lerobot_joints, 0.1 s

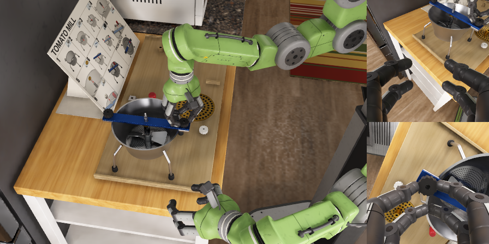R joints -10 -17 91 40 61 -150 59, 495 -127 175, 0 0 -100, 98 21 0, 21, tips 18 -18 146, 18 19 147, -18 6 142, -18 -5 142. L joints 23 -13 56 76 103 -129 73, 535 167 221, 38 -72 -58, -88 -47 0, 44, tips 18 30 146, 18 -30 146, -18 -30 146, -18 30 146. Torso joints 836. Base. Camera 629 595 1003, -12 -64 -76, -98 19 0
{"right_j1.pos": -9.9, "right_j2.pos": -16.7, "right_j3.pos": 90.6, "right_j4.pos": 39.6, "right_j5.pos": 61.3, "right_j6.pos": -149.5, "right_j7.pos": 59.3, "right_grip.pos": 17, "right_thumb_x.pos": 17.7, "right_thumb_y.pos": -18.4, "right_thumb_z.pos": 146.3, "right_index_x.pos": 18.4, "right_index_y.pos": 18.8, "right_index_z.pos": 146.5, "right_middle_x.pos": -18.4, "right_middle_y.pos": 5.6, "right_middle_z.pos": 142.2, "right_ring_x.pos": -18.4, "right_ring_y.pos": -5.4, "right_ring_z.pos": 142.1, "left_j1.pos": 23.0, "left_j2.pos": -13.2, "left_j3.pos": 56.0, "left_j4.pos": 76.5, "left_j5.pos": 102.8, "left_j6.pos": -128.6, "left_j7.pos": 72.9, "left_grip.pos": 35, "left_thumb_x.pos": 18.4, "left_thumb_y.pos": 30.3, "left_thumb_z.pos": 146.2, "left_index_x.pos": 18.4, "left_index_y.pos": -30.1, "left_index_z.pos": 146.5, "left_middle_x.pos": -18.4, "left_middle_y.pos": -30.1, "left_middle_z.pos": 146.5, "left_ring_x.pos": -18.4, "left_ring_y.pos": 30.1, "left_ring_z.pos": 146.5, "t1.pos": 835.6, "forward.pos": 0.0, "left.pos": 0.0, "turn_left.pos": 0.0}

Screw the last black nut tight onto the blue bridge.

{"right_j1.pos": -10.2, "right_j2.pos": -20.3, "right_j3.pos": 95.7, "right_j4.pos": 36.6, "right_j5.pos": 58.6, "right_j6.pos": -146.3, "right_j7.pos": 85.0, "right_grip.pos": 5, "right_thumb_x.pos": 18.2, "right_thumb_y.pos": -0.1, "right_thumb_z.pos": 138.5, "right_index_x.pos": 17.4, "right_index_y.pos": -8.2, "right_index_z.pos": 134.5, "right_middle_x.pos": -18.4, "right_middle_y.pos": -6.9, "right_middle_z.pos": 135.6, "right_ring_x.pos": -18.4, "right_ring_y.pos": 7.1, "right_ring_z.pos": 135.6, "left_j1.pos": 23.0, "left_j2.pos": -13.1, "left_j3.pos": 56.0, "left_j4.pos": 76.4, "left_j5.pos": 102.7, "left_j6.pos": -128.6, "left_j7.pos": 72.8, "left_grip.pos": 35, "left_thumb_x.pos": 18.4, "left_thumb_y.pos": 30.9, "left_thumb_z.pos": 145.9, "left_index_x.pos": 18.4, "left_index_y.pos": -30.2, "left_index_z.pos": 147.0, "left_middle_x.pos": -18.4, "left_middle_y.pos": -30.2, "left_middle_z.pos": 147.0, "left_ring_x.pos": -18.4, "left_ring_y.pos": 30.2, "left_ring_z.pos": 147.0, "t1.pos": 835.8, "forward.pos": -0.2, "left.pos": 0.1, "turn_left.pos": 0.0}
